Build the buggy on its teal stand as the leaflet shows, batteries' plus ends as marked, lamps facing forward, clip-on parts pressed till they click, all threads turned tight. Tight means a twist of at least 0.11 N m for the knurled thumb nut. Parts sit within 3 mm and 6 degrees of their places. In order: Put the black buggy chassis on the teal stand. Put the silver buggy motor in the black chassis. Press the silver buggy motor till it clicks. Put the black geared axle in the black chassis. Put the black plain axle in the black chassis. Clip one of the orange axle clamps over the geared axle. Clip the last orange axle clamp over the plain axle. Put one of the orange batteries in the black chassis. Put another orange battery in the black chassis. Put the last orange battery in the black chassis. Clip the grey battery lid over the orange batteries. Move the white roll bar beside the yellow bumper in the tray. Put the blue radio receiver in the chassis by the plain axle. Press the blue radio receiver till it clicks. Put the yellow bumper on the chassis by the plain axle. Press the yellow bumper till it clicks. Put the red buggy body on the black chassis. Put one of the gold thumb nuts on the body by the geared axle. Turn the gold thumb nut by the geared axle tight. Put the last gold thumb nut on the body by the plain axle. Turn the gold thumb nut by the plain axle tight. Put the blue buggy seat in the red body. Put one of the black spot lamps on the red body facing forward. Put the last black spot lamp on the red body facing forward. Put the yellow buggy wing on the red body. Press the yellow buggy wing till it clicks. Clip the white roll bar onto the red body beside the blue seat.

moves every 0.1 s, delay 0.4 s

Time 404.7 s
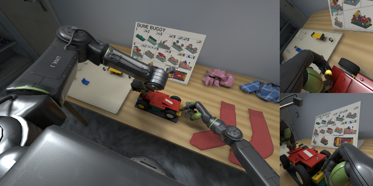C555 R555640322419552528508463593000t521544580i518543623m506543575r490540566l478539560e605610215 L504631344500600499534499406017t514470624i523437625m506439624r490460561l479460555e444553335 E522555

L502499499501556499500t501494498i499503499m500501499r500500499l500500499e468480488
Ri500497498 L502500499500555499500t500499500i500501500m500501500r500501501l500500501
L502500499500537499500t501502500i500498500m500498500
L501499499500497499500t500503500i500497500m500497500
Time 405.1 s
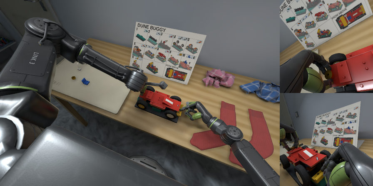C555 R555640322420553528508463593000t521544580i518542622m506543575r490540566l478539560e606610215 L504631344499600499455498411016t514469624i524437625m506439624r490459557l478459552e425548331 E522555

L501498499500463500500r500500501e506521504
L500497499501447500500i500499500
Ri500496498 L500497499501443500500e534520513
L500498500501443500500r500500501l500500501e542515513
